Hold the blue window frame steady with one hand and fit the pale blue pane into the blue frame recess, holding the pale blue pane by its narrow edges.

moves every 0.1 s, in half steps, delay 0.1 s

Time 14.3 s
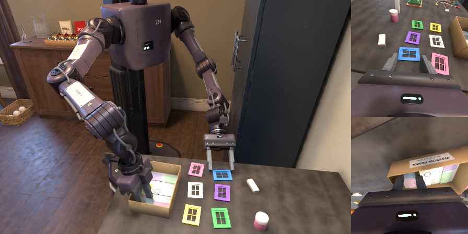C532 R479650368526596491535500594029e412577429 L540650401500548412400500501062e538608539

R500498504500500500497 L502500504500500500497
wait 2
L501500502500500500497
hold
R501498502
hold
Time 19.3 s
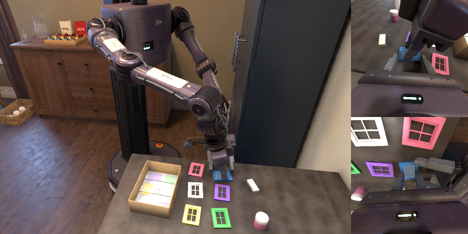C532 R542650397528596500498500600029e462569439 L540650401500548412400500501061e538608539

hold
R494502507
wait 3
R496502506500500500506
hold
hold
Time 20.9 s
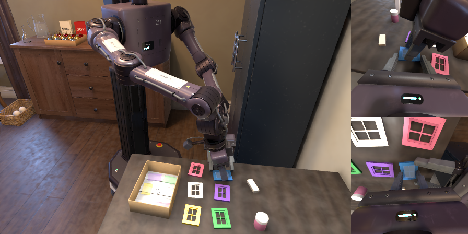C532 R541650397528596500499500600035e461569438 L540650401500548412400500501061e538608539

R498470505
R498464505
R495460504 L497498503
R492460501 L497490508502500499500
R492462501 L497480514
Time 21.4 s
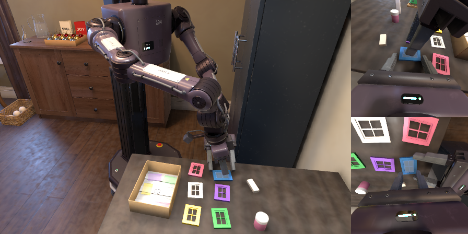C532 R541641397528596500498500600035e459566436 L541650401500548412400500500067e538608539

R490462498 L500462522
R488464496 L501450528
R486468497e504478498 L500444530
R486472497e504474500 L499446529e513504521
R488482498e504482500 L498458522
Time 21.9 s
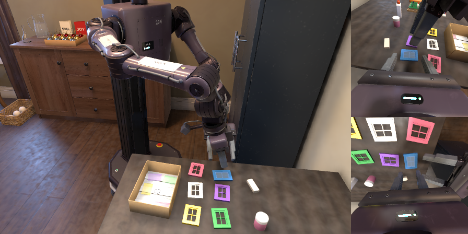C532 R538632395528596501499500600035e456560434 L541638408500548412400501500067e543609546

R492488501e508490503 L501476517e507504506
hold
L500498504
R500496504500500500500
hold
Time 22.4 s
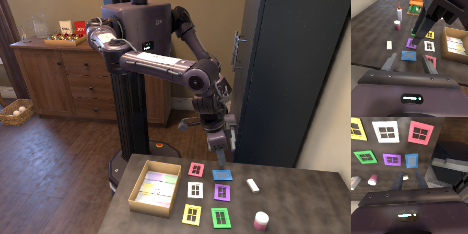C532 R537630395528596501498500600035e456559434 L541633410500548413400500500067e544610548

hold
hold
hold
hold
hold
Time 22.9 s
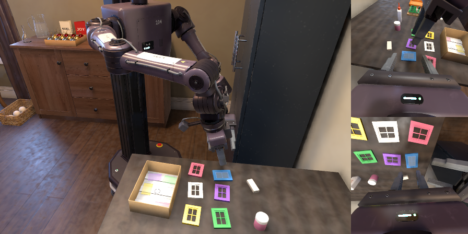C532 R537630395528596501498500600035e456558434 L541633410500548412400500500067e544610548

hold
hold
hold
hold
hold
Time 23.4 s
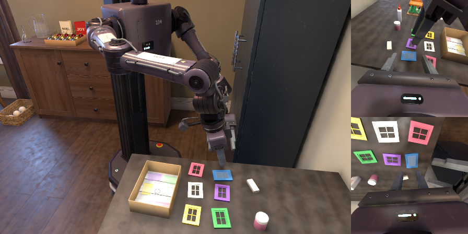C532 R537630395528596501498500600035e456558434 L541633410500548412400500500067e544610548

done
